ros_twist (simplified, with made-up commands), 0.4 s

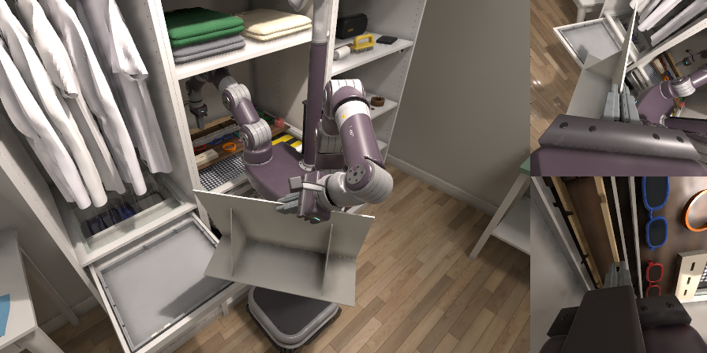R 56 -687 155, 0 -2 -100, -1 100 -2, 5. L 328 283 462, 23 -72 -65, -70 -59 40, 7. Base. Camera 664 661 959, -47 -62 -63, -78 62 -4

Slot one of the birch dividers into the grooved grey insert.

right_twist: {linear: {x: 0.000, y: -0.003, z: -0.001}, angular: {x: 0.00, y: 0.00, z: 0.00}}
right_gripper: {position: 0.000}
left_twist: {linear: {x: 0.000, y: -0.004, z: 0.001}, angular: {x: 0.00, y: 0.00, z: 0.00}}
left_gripper: {position: 0.000}
cmd_vel: {linear: {x: 0.000, y: 0.010}, angular: {z: 0.000}}
